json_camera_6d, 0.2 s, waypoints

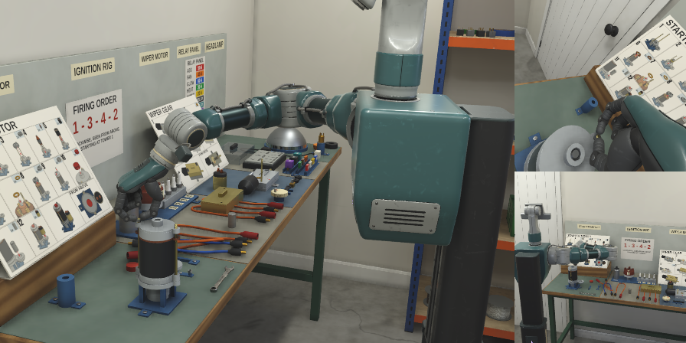R -255 106 1297, -4 96 28, -96 4 -27, 0, tips 18 34 107, 22 55 108, 7 45 63, -10 43 56, -22 42 51. Base. Camera 656, 4 -96 -28
{"arm": {"position": [-0.255, 0.106, 1.297], "rotation": [0.267, 0.284, -0.921, -0.963, 0.041, -0.266], "gripper": 0.000, "thumb": [0.018, 0.034, 0.107], "index": [0.022, 0.055, 0.108], "middle": [0.007, 0.045, 0.063], "ring": [-0.010, 0.043, 0.056], "little": [-0.022, 0.042, 0.051]}, "base": [0.000, 0.000, 0.000]}

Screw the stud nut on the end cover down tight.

{"arm": {"position": [-0.256, 0.107, 1.296], "rotation": [0.266, 0.285, -0.921, -0.963, 0.041, -0.266], "gripper": 0.000, "thumb": [0.019, 0.037, 0.105], "index": [0.022, 0.052, 0.106], "middle": [0.007, 0.045, 0.063], "ring": [-0.010, 0.044, 0.055], "little": [-0.022, 0.042, 0.051]}, "base": [0.000, 0.000, 0.000]}
